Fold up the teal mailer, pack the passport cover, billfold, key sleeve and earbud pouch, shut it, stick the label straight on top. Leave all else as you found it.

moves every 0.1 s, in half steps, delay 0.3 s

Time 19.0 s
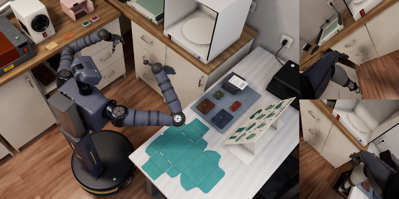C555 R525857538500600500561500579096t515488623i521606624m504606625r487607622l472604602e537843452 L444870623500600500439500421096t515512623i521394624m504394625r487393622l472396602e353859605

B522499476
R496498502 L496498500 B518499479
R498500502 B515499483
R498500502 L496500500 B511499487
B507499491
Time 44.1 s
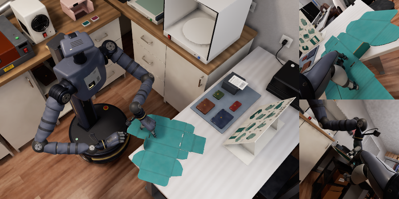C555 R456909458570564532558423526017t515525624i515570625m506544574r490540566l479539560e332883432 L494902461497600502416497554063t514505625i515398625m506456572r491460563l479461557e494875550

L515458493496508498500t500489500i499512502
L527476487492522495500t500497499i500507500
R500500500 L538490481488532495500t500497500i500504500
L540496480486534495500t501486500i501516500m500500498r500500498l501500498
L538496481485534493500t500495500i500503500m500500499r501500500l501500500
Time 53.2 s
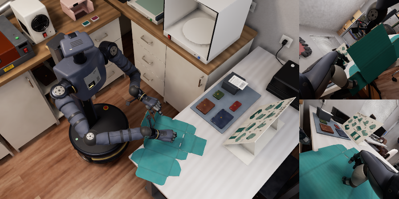C555 R529899452527595517596472499032t515515624i515580626m506544574r490540566l479539560e414857429 L512887486554572457444570545045t515495624i515413626m506456574r490460566l479461560e468909590

Rt500495501 L521522492
L506504499
L491478505
Rt500494500 L482456516
L486456539t500501500
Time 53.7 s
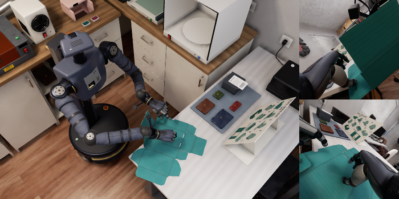C555 R530899452528595517596472499032t515515624i515580626m506544574r490540566l479539560e414857429 L522892483554572457444569545041t515491625i515413626m506456574r490460566l479461560e472907588

L495466556t500502500
R500510500 L498482540
Rt500493500
Rt500494500
Rt500494500
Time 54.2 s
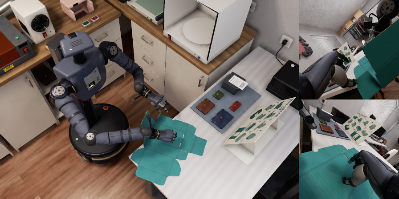C555 R530899452528595517596472499032t515514624i515580626m506544574r490540566l479539560e415857429 L519883492555572456444570545042t515492625i515413626m506456574r490460566l479461560e473905593

hold
L502500500
hold
Rt500493501
L505516513e498498522
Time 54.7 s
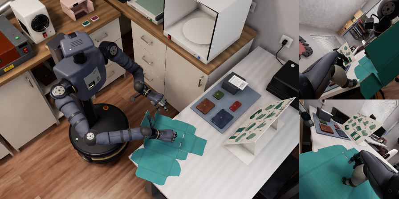C555 R530899452528595517596472499033t515514624i515580626m506544574r490540566l479539560e415857430 L519883492554572457444570545043t515493625i515413626m506456574r490460566l479461560e474905595

L509544533e485500555
L514564547e471500574
Rt500493500 L515570552e465498573
L512564541498508498500e469490571
L504556524494522495500e483480571
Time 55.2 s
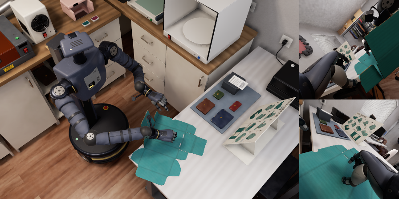C555 R530899452528595517596472499033t515514625i515580626m506544574r490540566l479539560e415857430 L520889497554572457444570545043t515493625i515413626m506456574r490460566l479461560e472905600

L501550514492532495500e492474564
L501548510492536495500
Rt500492500 L503548508491538493500
Rt500492499 L503548508491538493500
L502544500492532495500
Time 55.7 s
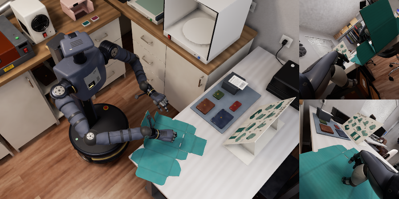C555 R530899452528595517596472499033t515514625i515580626m506544574r490540566l479539560e415857430 L522905505548568445455573551043t515493625i515413626m506456574r490460566l479461560e466901620

L505534488494524495500
L507522471496516498500
L510512455
L508494457
L505468468
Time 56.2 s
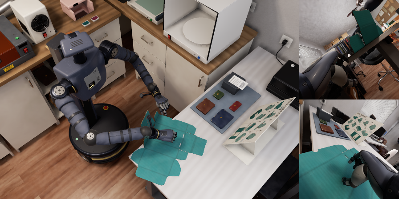C555 R530899452528595517596472499034t515513624i515580626m506544574r490540566l479539560e415857430 L522916504533562428475579556043t515493625i515413626m506456574r490460566l479461560e465899623

Rt501494501 L500448478
Rt502495501 L496444480i500496500
L492448473
Rt503495501 L487452465i501494499
Rt504496501 L484462456i501494499
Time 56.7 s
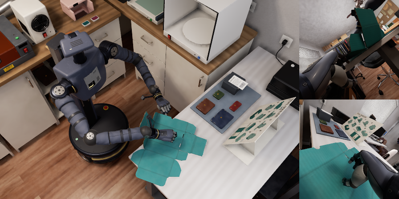C555 R530898452528595517596472499035t513511624i515580626m506544574r490540566l479539560e415856429 L523909496532561428475579556041t515493625i515417626m506456574r490460566l479461560e473898618

L481472450i501493499
L484482458
Rt504496501 L492490479i501493500
L506502503i501492500
L520514522i501491500
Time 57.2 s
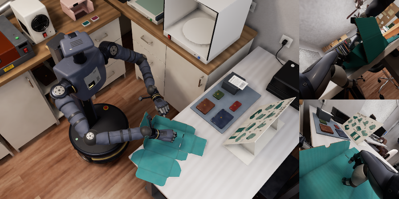C555 R530898452527595517596473499035t514512624i515580626m506544574r490540566l479539560e415856429 L520899485532561428475579556042t515493625i515416625m506456574r490460566l479461560e481894612

Rt504496500 L531524531i501491500
L537530530i501493499
L538534524
Rt505497500 L537536517i500499499
L529530513
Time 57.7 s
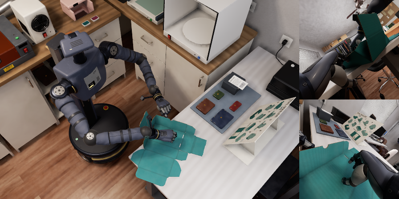C555 R530899452527595517596472499034t514512625i515580626m506544574r490540566l479539560e415856429 L524902489532561428475579556045t515493625i516410626m506456574r490460566l479461560e481894614

Li499503501
L504504502i499505501
hold
Rt504498501
hold
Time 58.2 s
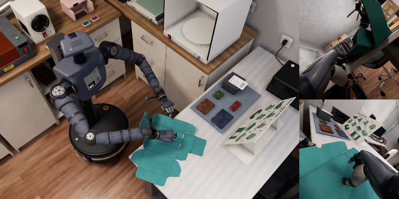C555 R530899451527595517596472499034t515512624i515580626m506544574r490540566l479539560e415857429 L531909493532561428475579556045t515493625i515409625m506456574r490460566l479461560e479895614

R498508502502500498500 L502500498t500498500i500504500
R494490497511494491500t505498500 L502498496t500490500i500512500
R489472489520486484500t504498500 L505496494
R477466472524484478500t499500500 L503494494t500490500i500512500
R460474456524484476500t497502500 L501494494t500492500i500505500
R451484447524484476500t496502500 L501494494t500502500i500502500
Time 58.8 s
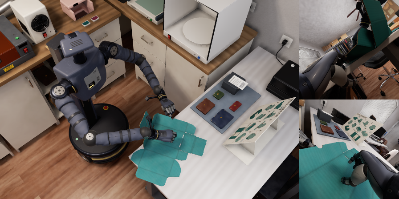C555 R529898452529593520595470500035t518512625i515580626m506544574r490540566l479539560e413858429 L531909493532561428475579556039t515491625i515417626m506456574r490460566l479461560e479895614

R447490443524484478500 L503494494t500492498i501511498m500500499r500500499l500500499
R445496443524484478500 L505494494t500498500i500502500m500500501r501500500l501500500
R447500447522484480500 L503494494t500489498i501509498m500500499r500500499l500500499
R455512466513488487500 L503494494t501480495i502517495m500500497r500500497l500500497
R467526487505496494500e476518500 L502494496t500501500i500497500m500499500r499500500l500500501
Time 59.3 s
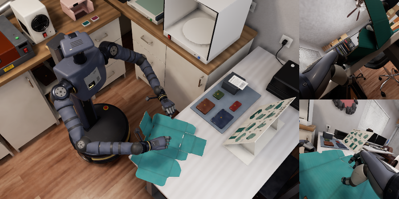C555 R519891441542579545587451505034t516513625i515580626m506544574r490540566l479539560e400870426 L532907491532561428475579556024t515481625i515428625m506457574r490460566l479461560e481894613

R482534498 Li499492502m500500501r500500501l500500501
R492532501 L498494498
R500520502 L497470490500504500500
L494442479500506500500
L490430473502504500500i500498500
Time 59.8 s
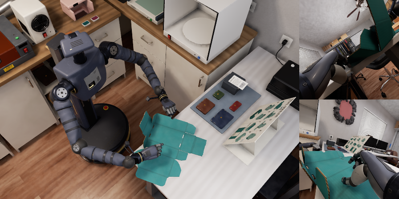C555 R509895433546569556581441506034t515513625i515580626m506544574r490540566l479539560e393878427 L532906490532561428475579556012t515472623i516434624m506456573r490460565l479461559e482893612

Rt498497500 L489430469
Rt497496499 L485432464506500503500e554436481
L484436458508500505500i499498500e555430473
Rt496494500 L482440454510498505500e552430463
R502510502t496493500 L479446448514498505500e547434450
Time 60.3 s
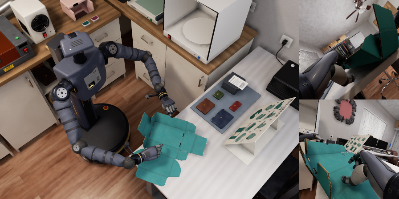C555 R509897433546569556581441506030t517516625i515580626m506544574r490540566l479539560e393879427 L530891484530562427477579557020t515478624i515430625m506456574r490460566l478461559e492883610

L477450444516498505500e540438441
Rt495492500 L478454440516498505500
Rt495491501 L476462435517500508500
L472468431519500508500i501497501
Rt495491501 L473474429519498508500
